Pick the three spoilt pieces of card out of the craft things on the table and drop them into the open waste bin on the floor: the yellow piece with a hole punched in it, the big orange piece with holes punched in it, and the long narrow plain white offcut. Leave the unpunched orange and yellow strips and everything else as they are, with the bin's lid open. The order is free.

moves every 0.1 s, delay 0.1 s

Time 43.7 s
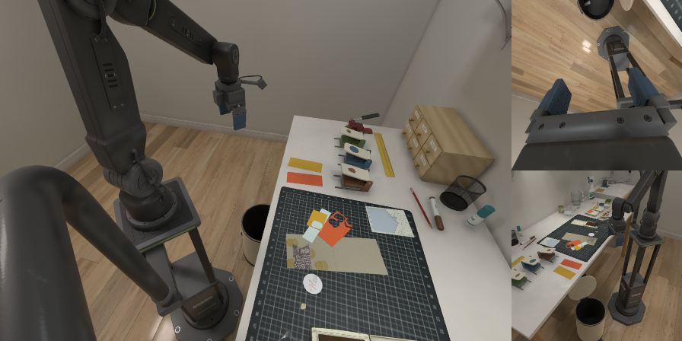C544 R482594404500600500550500413094

hold
R505504496
R513510489500499500500
R523517481500497500500
R530523474500496500500
R534526471500496500500
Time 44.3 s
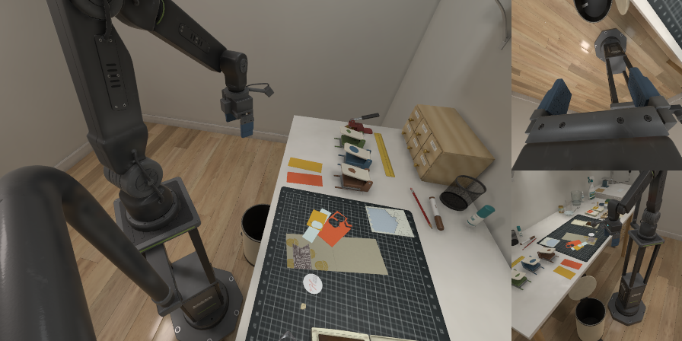C544 R489599398500600500552500415094

R536527470500496500500
R537527469500496500500
R536526469500496499500
R536526470500496499500
R537527470499496499500
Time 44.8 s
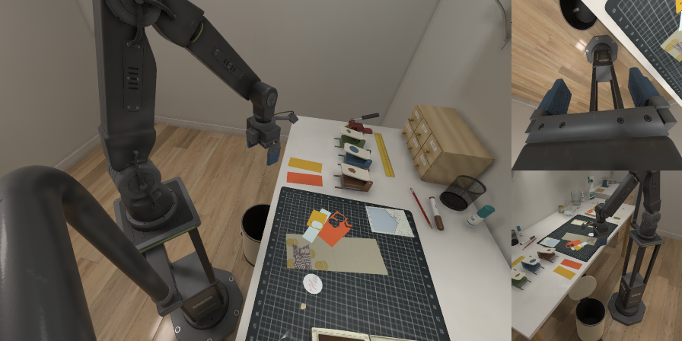C544 R508613381500600501558501419094

R537527470499496499500
R536527470500496500500
R537527470500496500500
R537527470500496499500
R536526470500496499500
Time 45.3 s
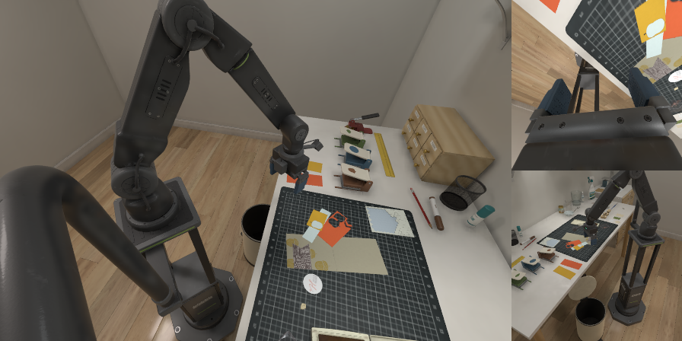C544 R528628365499600500564501423094

R536526470500496499500
R537526470499496500500
R536527470499496500500
R531523474500496499500
R524517481
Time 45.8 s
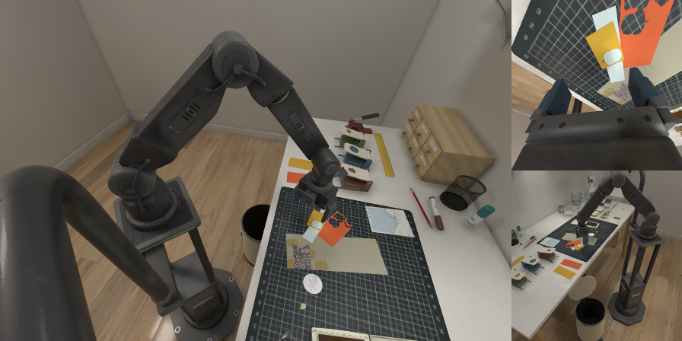C544 R546642349499600500570501428094

R515510489500499499500
R507505495
hold
hold
hold
hold
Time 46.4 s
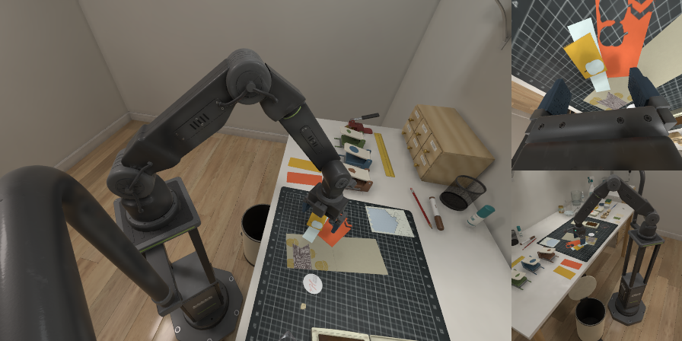C544 R552646345500600500571500430094

R503508503
R507516507499500500500
R508522508
R507522507
R504519504
R501514502
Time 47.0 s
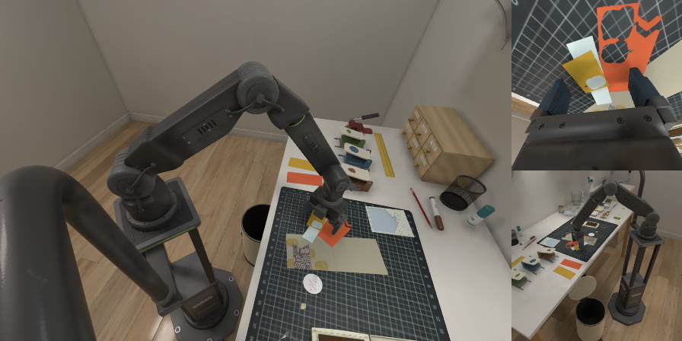C544 R555654348500600500571500430094

R500508500
hold
hold
R499505500500500500460
R499506500500500500460
R499506500500500500460
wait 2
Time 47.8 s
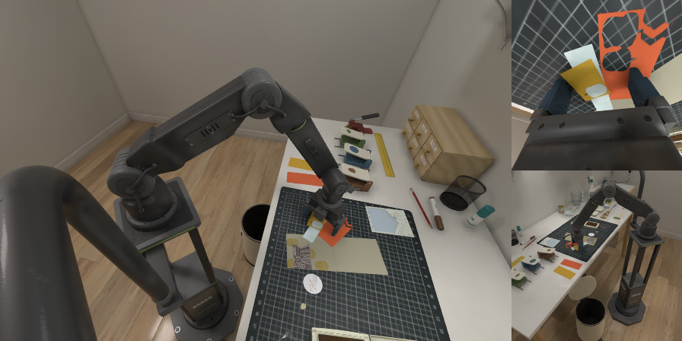C544 R555657348501600499571499429092

R500506499500500500460
R499506499500499500460
R499506499500499500460
R499506499501500501460
R498506499501500501460
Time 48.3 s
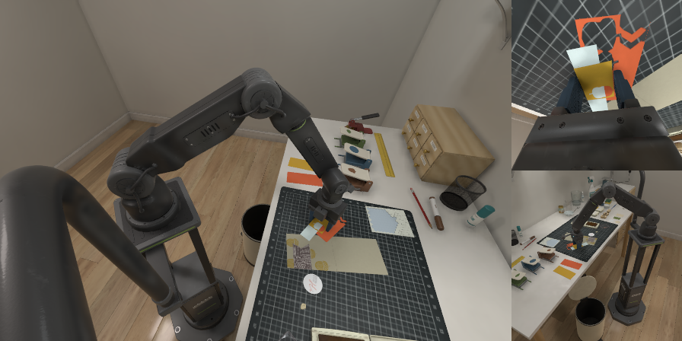C544 R556657348501600499571498430046

R496506501500500501490
R496506501500500501490
R496506501501500502490
R496506501501500502484
hold
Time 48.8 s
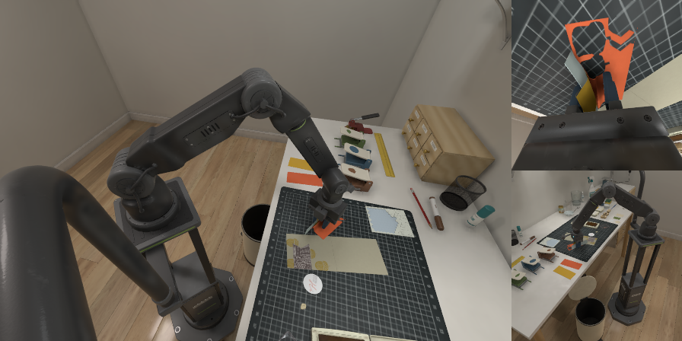C544 R556657348501600499571499430027

hold
hold
hold
R500500500500500500500
hold
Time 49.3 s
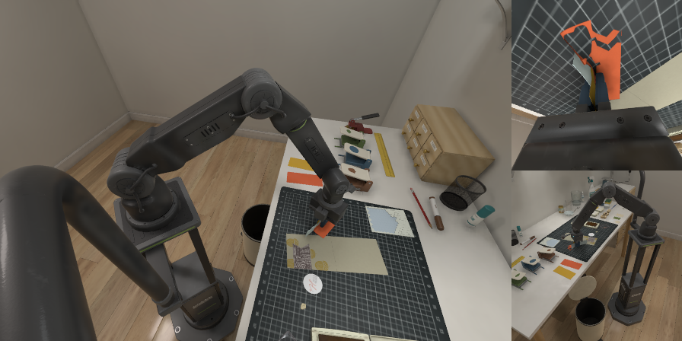C544 R556656348502600499571498430003

hold
hold
hold
R498491501501500501500
R495482503501500502500
R493476507
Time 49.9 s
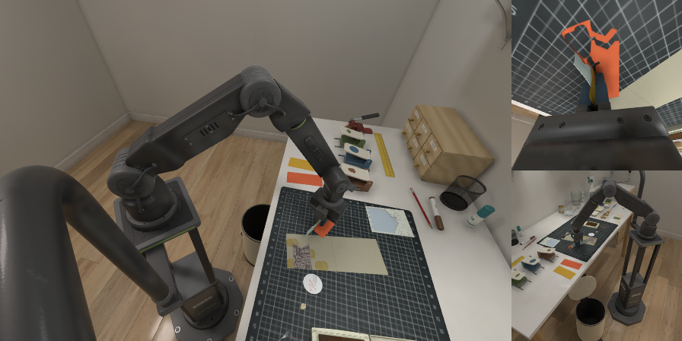C544 R556654348501600500571499430003

R491475511
R490478513500500501500
R491483513
R494491509
hold
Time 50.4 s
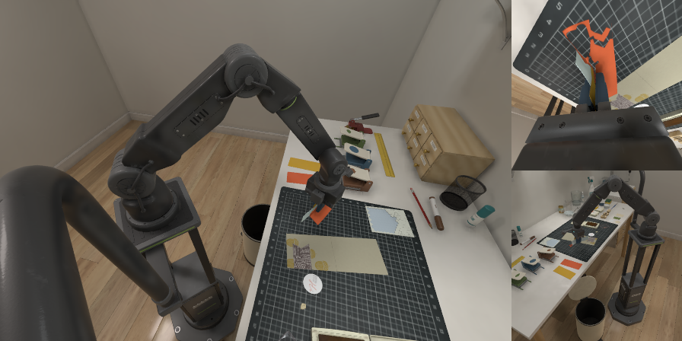C544 R551643354500600500571500430003

hold
hold
R489499506501499500500
R477498513501497500500
R465497521500496499500
R457497526500495499500
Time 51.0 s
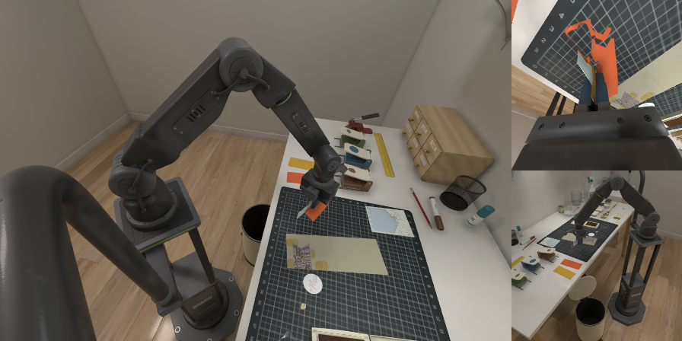C544 R546642357500600501573501431003

R452497528501494499500
R452497529501493499500
R453499530501493499500
R454502530502493499500
R455506531502492499500
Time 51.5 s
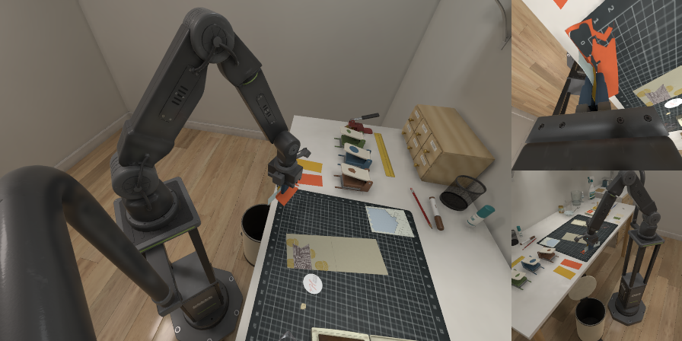C544 R522641372503600501580499440003

R457511532502491499500
R461518533502491499500
R465526533502491499500
R472535532502491499500
R480542530501491500500
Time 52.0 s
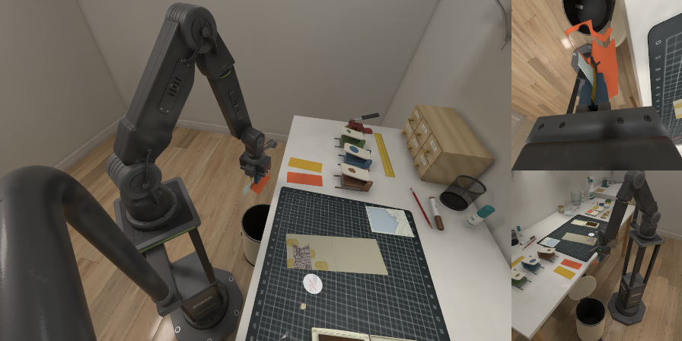C544 R500649389505600505588498453003

R489547527501492500500
R495550524501493500500
R500552520500494500500
R504552517499495500500
R508552515500496500500
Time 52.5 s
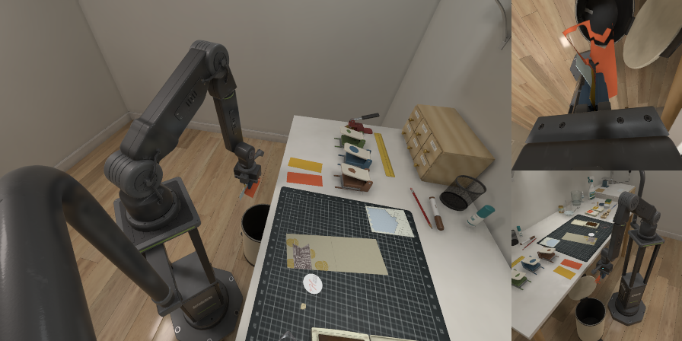C544 R495677404504600506594498466003

R510552514500496500500
R512552513500497500500
R513552512499497500500
R514552511
R515552510500498500500
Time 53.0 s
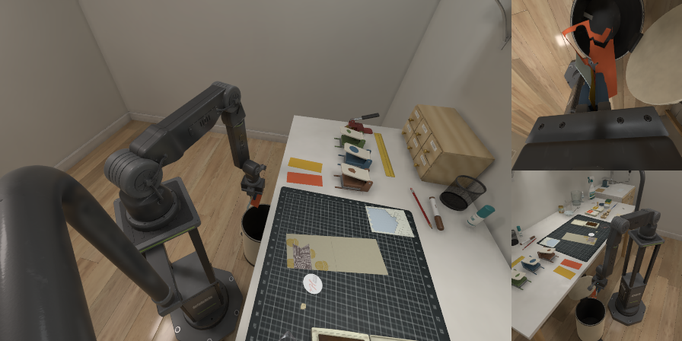C544 R500702410504600505596498472003

R516552509500498500500
R515550509500498500500
R513540507
R510529505500499500500
R506515504
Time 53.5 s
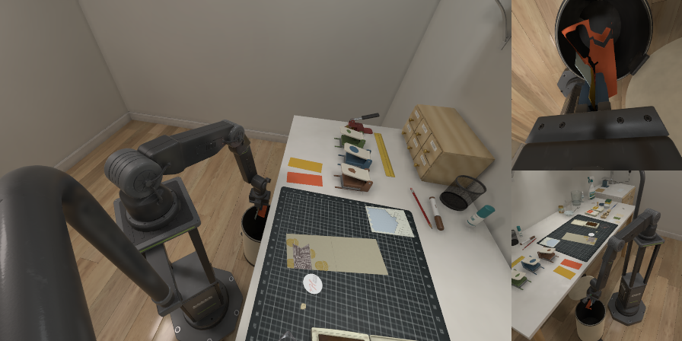C544 R508729415503600505597498474003

R502505502
hold
hold
R500499500500500500540
R500500500500500500540
R500500500500500500540
